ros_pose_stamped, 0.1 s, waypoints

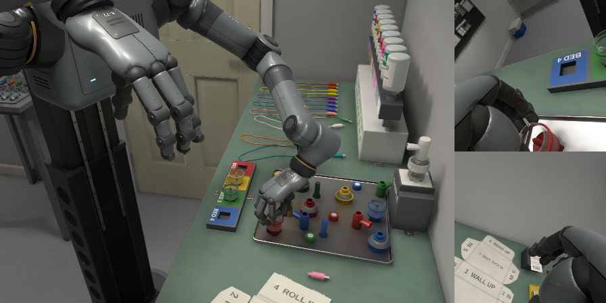R 516 -253 507, 0 0 -100, 100 0 0, 96, tips 17 -13 122, 29 106 123, 6 107 125, -18 107 121. L 463 128 61, 0 0 -100, 49 87 0, 36, tips 17 -20 124, 26 -72 125, 6 -72 125, -13 -40 67. Base. Camera 851 -529 729, -53 66 -53, 79 61 -4
right_pose: {position: {x: 0.5158, y: -0.2534, z: 0.5066}, orientation: {x: -0.707, y: -0.707, z: 0.000, w: 0.000}}
right_gripper: {position: 0.0960}
right_thumb: {thumb_x: 0.0168, thumb_y: -0.0127, thumb_z: 0.1219}
right_index: {index_x: 0.0291, index_y: 0.1059, index_z: 0.1235}
right_middle: {middle_x: 0.0056, middle_y: 0.1070, middle_z: 0.1246}
right_ring: {ring_x: -0.0180, ring_y: 0.1068, ring_z: 0.1211}
left_pose: {position: {x: 0.4631, y: 0.1285, z: 0.0606}, orientation: {x: 0.256, y: 0.967, z: 0.000, w: 0.001}}
left_gripper: {position: 0.0358}
left_thumb: {thumb_x: 0.0170, thumb_y: -0.0196, thumb_z: 0.1236}
left_index: {index_x: 0.0258, index_y: -0.0720, index_z: 0.1247}
left_middle: {middle_x: 0.0056, middle_y: -0.0717, middle_z: 0.1249}
left_ring: {ring_x: -0.0131, ring_y: -0.0404, ring_z: 0.0666}
base: {forward: 0.0000, left: 0.0000, turn_left: 0.000}

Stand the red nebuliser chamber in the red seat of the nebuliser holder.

right_pose: {position: {x: 0.5161, y: -0.2529, z: 0.5069}, orientation: {x: -0.708, y: -0.707, z: 0.000, w: 0.000}}
left_pose: {position: {x: 0.4633, y: 0.1286, z: 0.0603}, orientation: {x: 0.252, y: 0.968, z: 0.000, w: 0.001}}
left_gripper: {position: 0.0203}
left_thumb: {thumb_x: 0.0170, thumb_y: -0.0256, thumb_z: 0.1226}
left_index: {index_x: 0.0260, index_y: -0.0692, index_z: 0.1245}
left_middle: {middle_x: 0.0056, middle_y: -0.0690, middle_z: 0.1246}
left_ring: {ring_x: -0.0131, ring_y: -0.0404, ring_z: 0.0646}
base: {forward: -0.0001, left: 0.0000, turn_left: 0.000}
